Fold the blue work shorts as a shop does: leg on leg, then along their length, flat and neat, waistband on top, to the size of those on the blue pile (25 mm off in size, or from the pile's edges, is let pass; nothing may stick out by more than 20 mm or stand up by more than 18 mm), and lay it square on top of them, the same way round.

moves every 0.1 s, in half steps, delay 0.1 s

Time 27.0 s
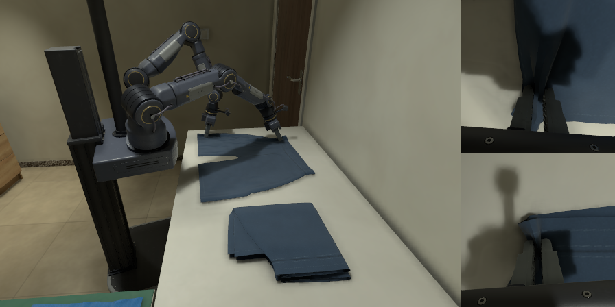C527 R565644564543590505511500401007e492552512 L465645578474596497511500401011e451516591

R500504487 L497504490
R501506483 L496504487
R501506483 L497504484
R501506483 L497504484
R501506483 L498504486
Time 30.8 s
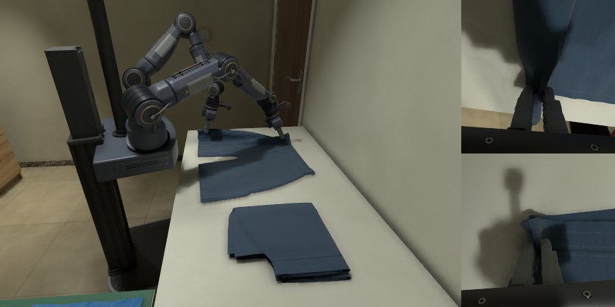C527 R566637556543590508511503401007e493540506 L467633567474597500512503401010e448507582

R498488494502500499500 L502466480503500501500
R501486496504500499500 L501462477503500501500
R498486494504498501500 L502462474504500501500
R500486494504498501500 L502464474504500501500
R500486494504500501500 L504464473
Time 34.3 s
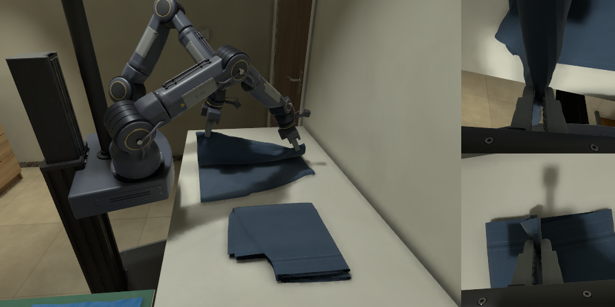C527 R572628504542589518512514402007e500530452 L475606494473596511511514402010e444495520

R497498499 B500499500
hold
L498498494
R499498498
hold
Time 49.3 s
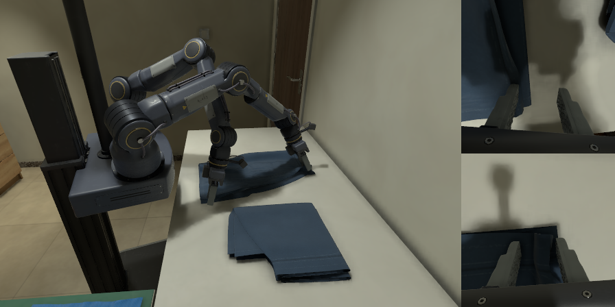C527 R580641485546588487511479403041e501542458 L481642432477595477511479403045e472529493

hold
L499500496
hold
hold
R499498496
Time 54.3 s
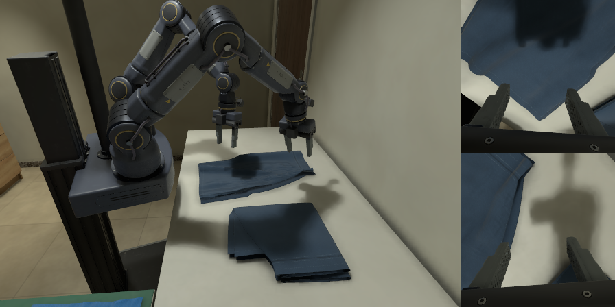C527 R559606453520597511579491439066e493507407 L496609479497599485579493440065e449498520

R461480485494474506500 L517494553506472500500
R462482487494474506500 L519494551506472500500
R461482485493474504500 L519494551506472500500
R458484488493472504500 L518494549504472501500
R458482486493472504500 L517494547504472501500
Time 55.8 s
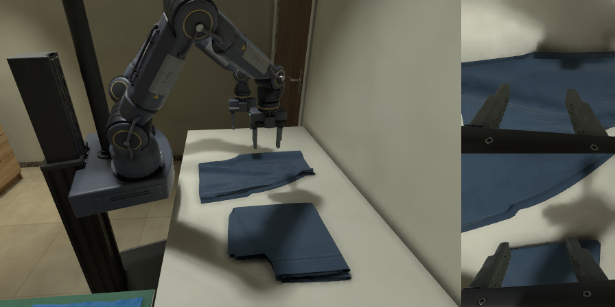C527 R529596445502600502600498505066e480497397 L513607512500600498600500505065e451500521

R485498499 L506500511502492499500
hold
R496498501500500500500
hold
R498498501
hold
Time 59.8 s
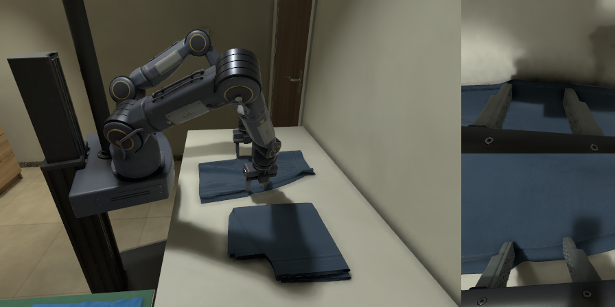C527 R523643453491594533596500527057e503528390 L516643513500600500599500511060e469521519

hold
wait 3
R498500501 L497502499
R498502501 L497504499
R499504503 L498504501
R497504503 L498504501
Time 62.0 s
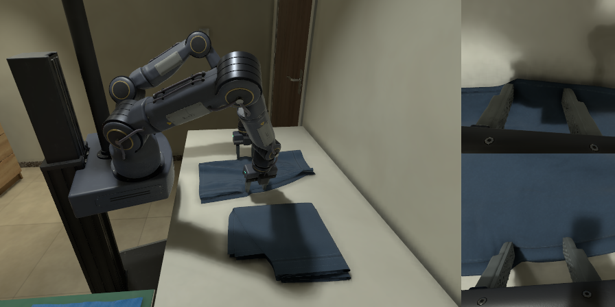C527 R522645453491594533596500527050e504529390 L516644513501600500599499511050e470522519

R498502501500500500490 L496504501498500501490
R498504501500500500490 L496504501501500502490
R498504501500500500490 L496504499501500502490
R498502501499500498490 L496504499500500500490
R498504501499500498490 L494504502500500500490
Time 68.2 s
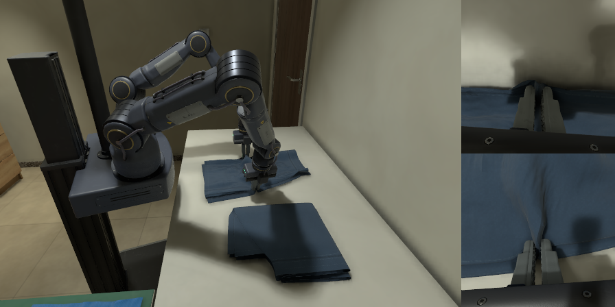C527 R522643453491594533596500526007e503527390 L516643513500600500599500511006e469521519

R497476499497502499500 L496476501
R500476500496502499500 L498476501501500502500
R498476501 L499476503
R500476500497502499500 L499478503
R498476501497502499500 L498476501
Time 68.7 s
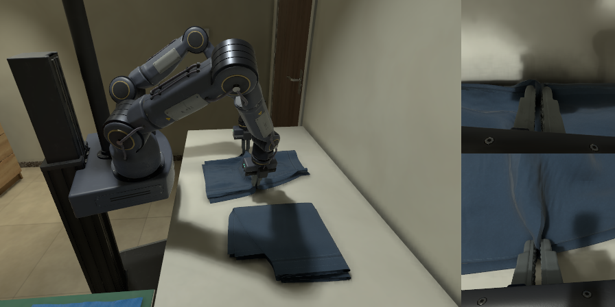C527 R522637453492595531597500525006e501521391 L516637513500600500599500511006e466517519

R497478499497502499500 L496478501
R497476499498504501500 L497478503
R498476501498502501500 L499478503
R498478501497502499500 L498478501
R498484501497502499500 L498482501
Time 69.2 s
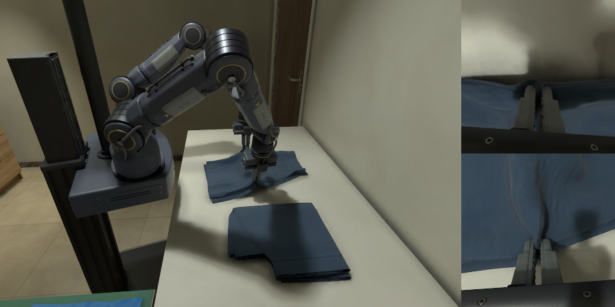C527 R522632453493595529597500523006e498518392 L516632513500600500599500511006e465514519

R497488499 L496486501
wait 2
R498498501
hold
L499498503500500500497
hold
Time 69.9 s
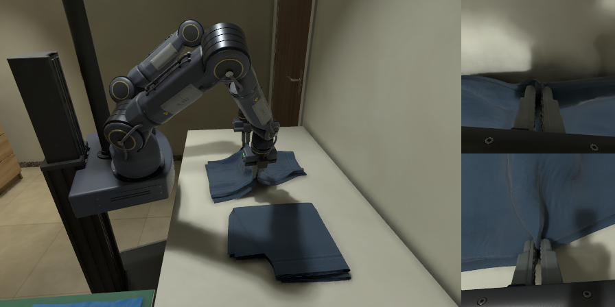C527 R522630453494596529598500522006e497516392 L516629513499600500599501511006e463513519

hold
hold
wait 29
R497490499 L498492501
R497482499 L498484501
R498472501497500499500 L498472501502500499500
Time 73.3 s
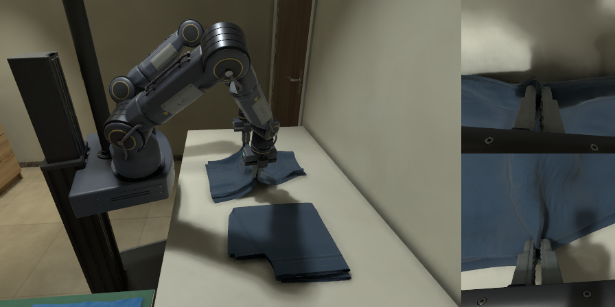C527 R522628453494596529598500522006e496515392 L516628514499600500599501511005e463512519

R498466501496502499500 L496466501
R498460501 L496462501502500499500
R498458501 L496460501503500501500
R498458501497500499500 L498458501
R498458501 L500456500502500499500
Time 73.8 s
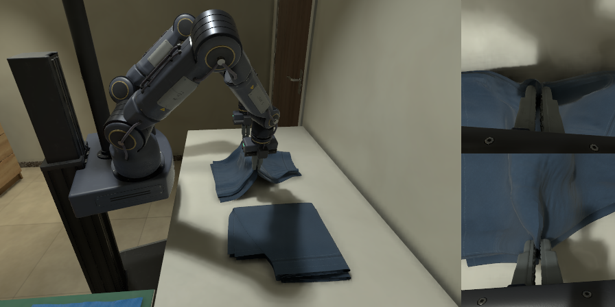C527 R523619453494596527598500521006e491509391 L516619513499600502599501511005e459507518

R498458501496502499500 L498458501502500499500
R498458501 L496460501
R498458501 L499460503502500499500
R498460501497500499500 L499458503504500499500
R498460501496502499500 L498458501
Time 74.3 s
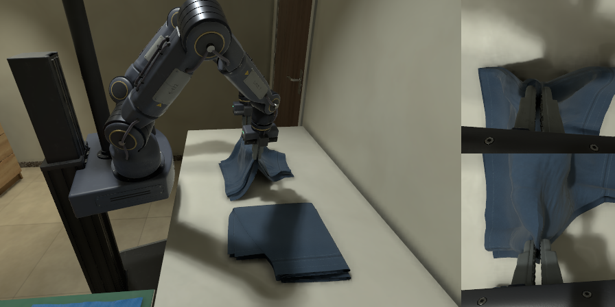C527 R523610453495597525598500520006e487504391 L516610514500600503599500511005e455503518

R498458501 L496458501
R498456501 L496458501503500501500
R497458499497500499500 L498458501
R497458499 L498460501
R498460501497502499500 L498460501502498499500
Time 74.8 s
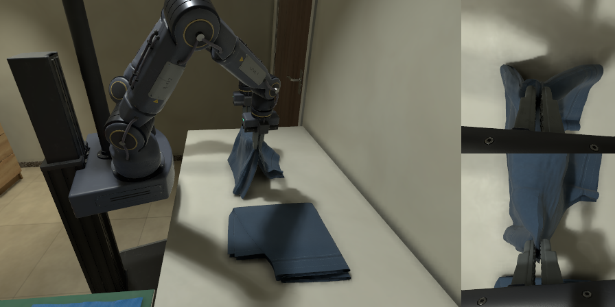C527 R522598453496597522598500519006e480499391 L516598513499600505599500511005e450498517

R498458501 L498458501
R498458501496500499500 L498458501502500499500
R498458501 L496458501
R498460501 L496460501503500501500
R497460499498502501500 L498460501
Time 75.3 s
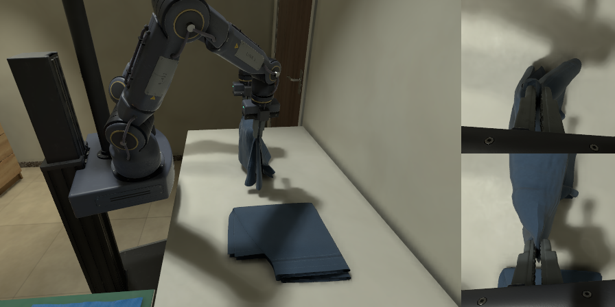C527 R523589454496598520598500519006e476496391 L516589514500600506599500512005e446496517

R497458499497502499500 L498458501
R498458501497502499500 L496458501502500499500
R496458501 L497458503
R498458501496502501500 L498458501
R497458499 L498458501503500501500
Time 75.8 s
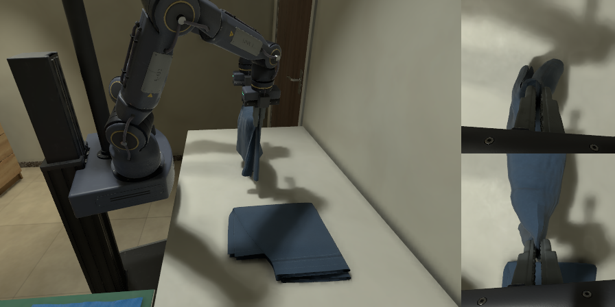C527 R523578454497598519598500517006e471493392 L516577513499600507599500512005e443493517

R497460499497500499500 L498460501
R497462499497500499500 L496462501e496496506
R498468501 L497468503502500499500
R498476501 L497478503
L498488501
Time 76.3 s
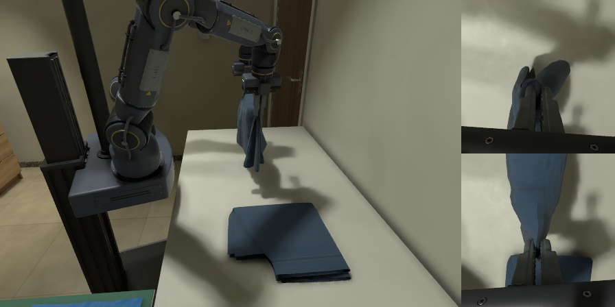C527 R523569454497598517599500517006e469491392 L516569514499600509599500512005e441492517

hold
hold
hold
hold
hold
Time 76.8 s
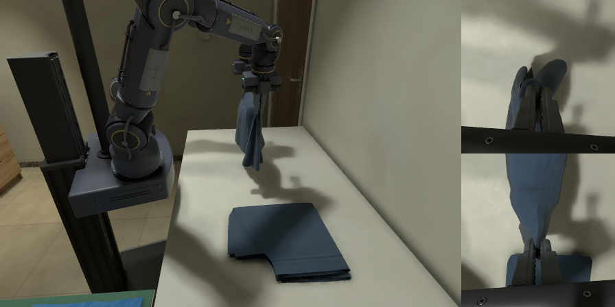C527 R523569453497598517599500517006e469491392 L516569513499600509599500512005e441492517

hold
hold
hold
hold
hold
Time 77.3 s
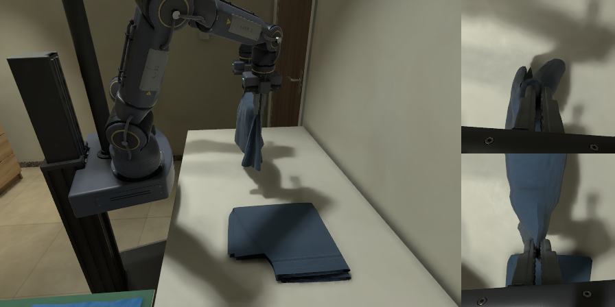C527 R523569453497598517599500517006e469491392 L516569513499600509599500512005e441492517

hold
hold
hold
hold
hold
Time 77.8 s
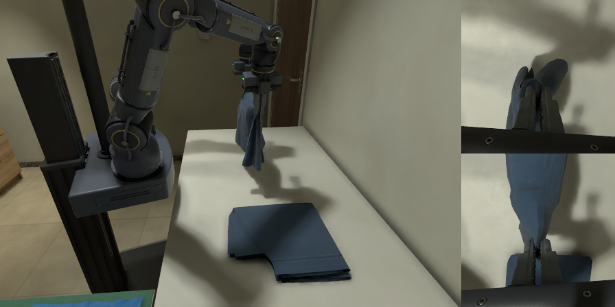C527 R523569453497598517599500517006e469491392 L516569513499600509599500512005e441492517

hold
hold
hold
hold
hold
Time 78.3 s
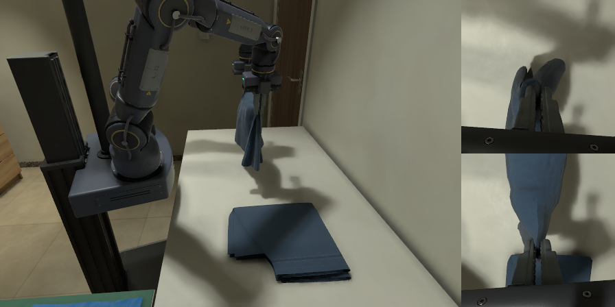C527 R523569453497598517599500517006e469491392 L516569513499600509599500512005e441492517

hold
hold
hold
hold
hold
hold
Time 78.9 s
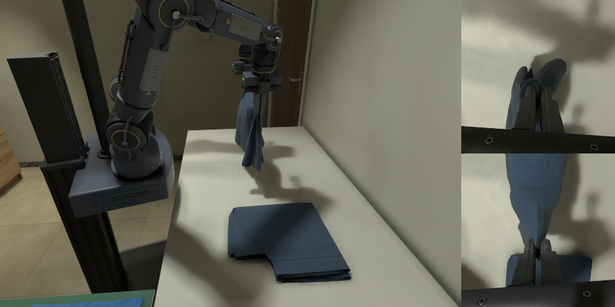C527 R523569453497598517599500517006e469491392 L516569513499600509599500512005e441492517

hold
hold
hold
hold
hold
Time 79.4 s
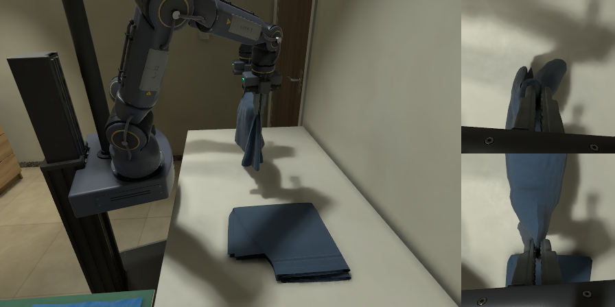C527 R523569453497598517599500517006e469491392 L516569513499600509599500512005e441492517

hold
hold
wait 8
B500500499
B500500497
B500500496
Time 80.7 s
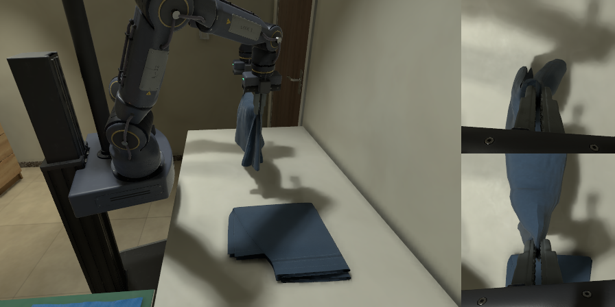C527 R523569453497598517599500517006e468491392 L516569513499600509599500512005e441492517

B500500495
B500499494
B500499493
B501499492
B501500490
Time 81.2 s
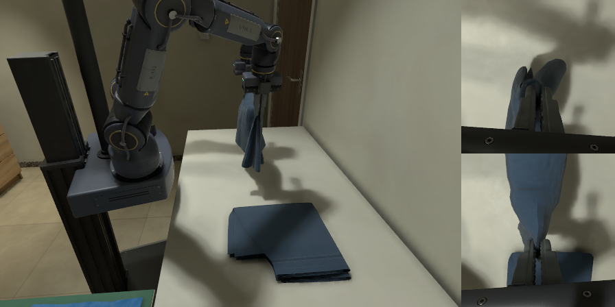C527 R523569450497598517599500515006e467491390 L518569511499600509600500510005e442492516

B501500489
B500499488
B500499487
B500499486
B501499485
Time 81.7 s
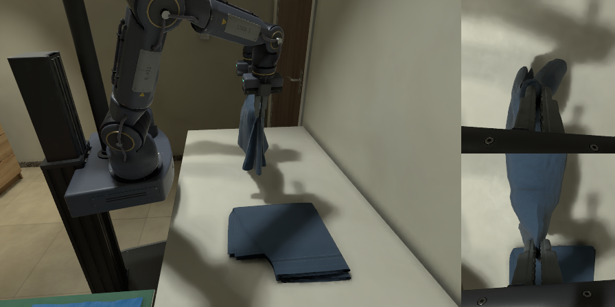C527 R523569445498598517599500510006e464491387 L520569505499600509600500506005e445492513

B501499485
B501499483
B501499482
B501499481
B501499481
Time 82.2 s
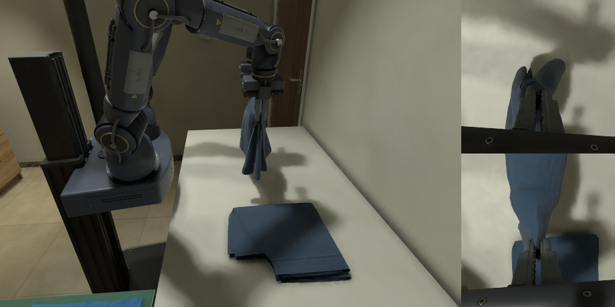C527 R522569437499598517600500505006e461491382 L523569498500600509600500500005e449492510

B501499480
B501499479
B501499478
B501498478
B501498477
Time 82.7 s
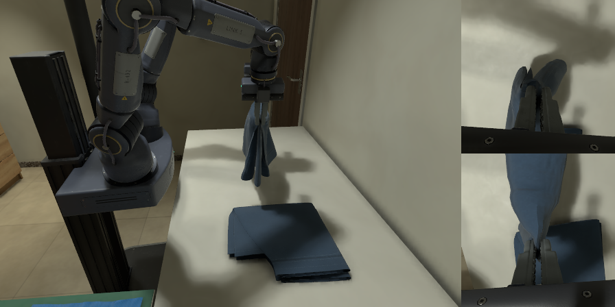C527 R521569428500598517600500497006e456491378 L527569488501600509600500492005e454492506

B501499477
B501499476
B501499476
B501498475
B501498474
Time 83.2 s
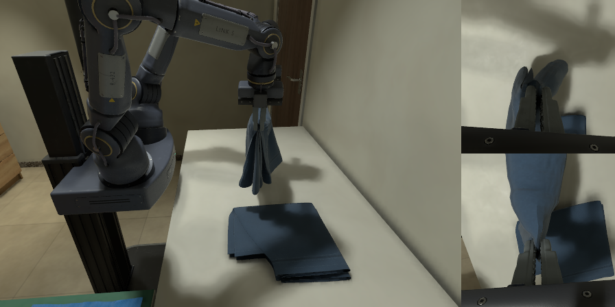C527 R519569417502598517599500489006e449491373 L530569477501600509599500484005e459492501

B501498474
B501499474
B501499474
B501498473
B501498473
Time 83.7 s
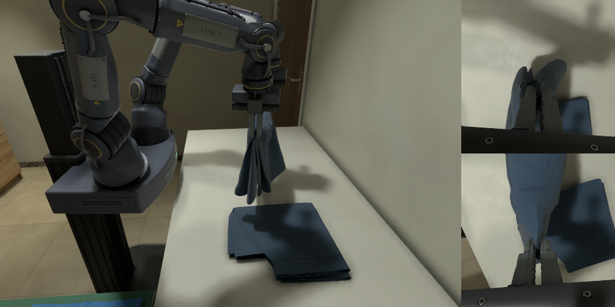C527 R516569406503598517598500479006e442491368 L532569464502600508597500475005e463492494

B501498474
B501499474
B502499474
B502498473
B501498473
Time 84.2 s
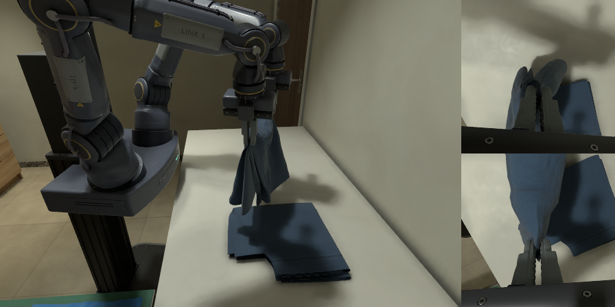C527 R511569394505598517595500470006e434491364 L533569451503600508594500465005e468492487

B501498474
R496496501 B501499475
B501499475
B501499475
B501498475
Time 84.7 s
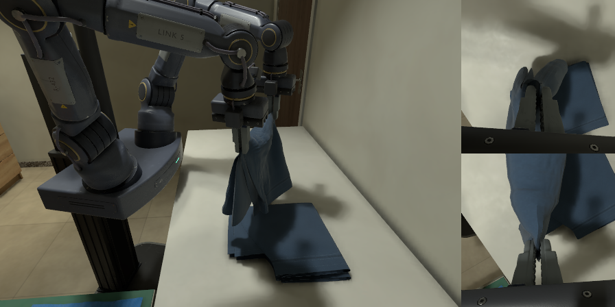C527 R506569384506599516592500461006e426491360 L532569438504600508590500457005e471492480

B501498476
B501498477
B501499477
B501499477
L499496503 B501499478
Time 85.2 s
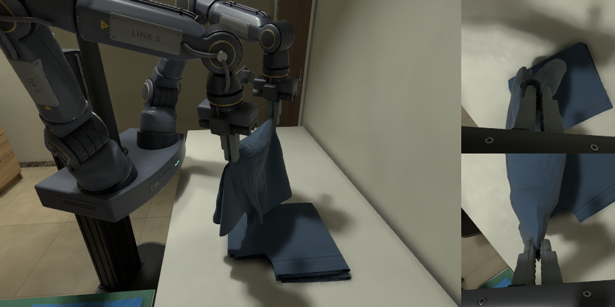C527 R500569375508598516589500454006e420491358 L531569427504600508587500450005e473492475

B501499480
B501499480
B501499480
B501498481
B501498482
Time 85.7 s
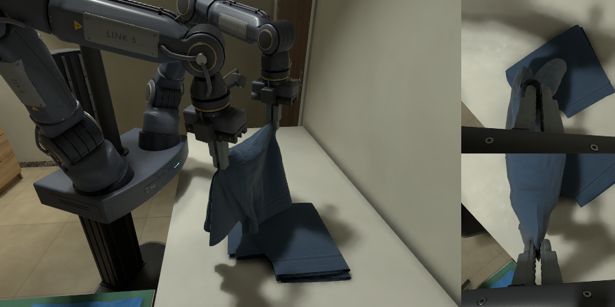C527 R494569367509599515585500447006e412491356 L529569416505600507582500443005e475492468

B501499483
B501500484
B500499485
B500499486
B501499487
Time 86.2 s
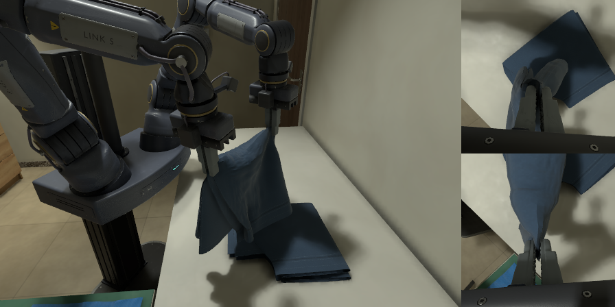C527 R489569361510599514582500442006e407491355 L527569408505600507579500439005e476492463

B501499488
B501499489
B500500491
B500500491
B500500493
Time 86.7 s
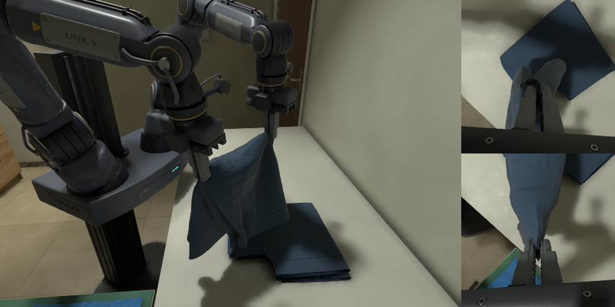C527 R486569357510598514580500440006e404491355 L526569403506600507577500436005e477492461

B500499494
B500499495
B500500496
B501500497
hold
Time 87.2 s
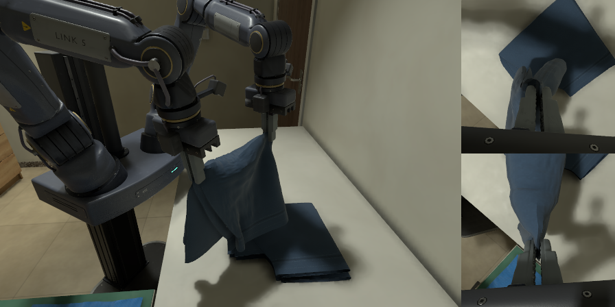C527 R484569356510598514578500438006e402491355 L524569400506600507575500434005e477492459

hold
hold
hold
hold
hold
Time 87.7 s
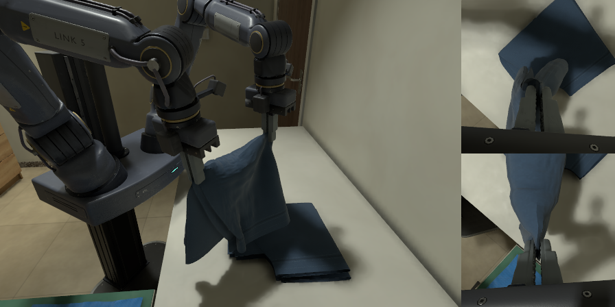C527 R484569355511599514578500438006e402491355 L524569400506600507575500434005e477492459

hold
hold
hold
L501498502
R500498500497502499500 L505498496499502498500
R503498497497504497500 L510498491499504496500
